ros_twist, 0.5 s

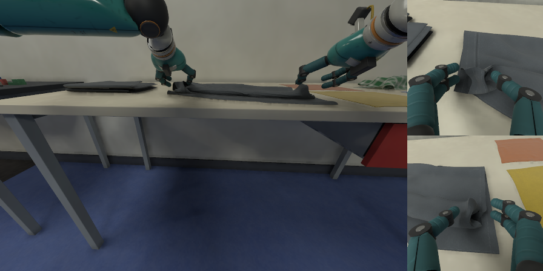R 583 -304 856, 84 -5 -53, -7 -100 -1, 52, tips 0 -35 146, 12 34 147, -12 34 147. L 691 89 848, 84 -5 -53, -6 -100 -1, 53, tips 0 36 146, 12 -34 147, -12 -34 147. Base. Head 0 26. Camera 180 0 882, 90 0 -44, 0 -100 0

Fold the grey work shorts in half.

right_twist: {linear: {x: -0.011, y: -0.003, z: 0.024}, angular: {x: 0.00, y: 0.06, z: 0.00}}
right_gripper: {position: 0.053}
right_thumb: {thumb_x: 0.000, thumb_y: 0.000, thumb_z: 0.000}
right_index: {index_x: 0.000, index_y: 0.000, index_z: 0.000}
right_middle: {middle_x: 0.000, middle_y: 0.000, middle_z: 0.000}
left_twist: {linear: {x: -0.013, y: 0.004, z: 0.021}, angular: {x: 0.00, y: 0.06, z: 0.00}}
left_gripper: {position: 0.054}
left_thumb: {thumb_x: 0.000, thumb_y: 0.000, thumb_z: 0.000}
left_index: {index_x: 0.000, index_y: 0.000, index_z: 0.000}
left_middle: {middle_x: 0.000, middle_y: 0.000, middle_z: 0.000}
cmd_vel: {linear: {x: 0.000, y: 0.000}, angular: {z: 0.000}}
head: {pan: 0.00, tilt: 0.00}
